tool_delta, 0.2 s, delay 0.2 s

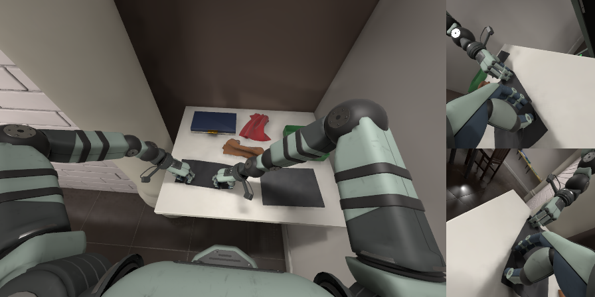R 5 658 282, -2 100 0, -97 -2 24, 35, tips 13 16 105, 20 63 105, 5 64 105, -9 34 56. L -162 658 310, 2 100 0, -99 2 11, 16, tips 13 -27 104, 20 -56 105, 5 -56 105, -8 -34 54. Base. Head 5 54. Camera 671, 0 81 58, 100 0 0

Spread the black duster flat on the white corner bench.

R499500493500500500502t499497500i501500500m500500500r500500500 L500500493500500500501t500502500i500501500m500501500r500500501 B500500500
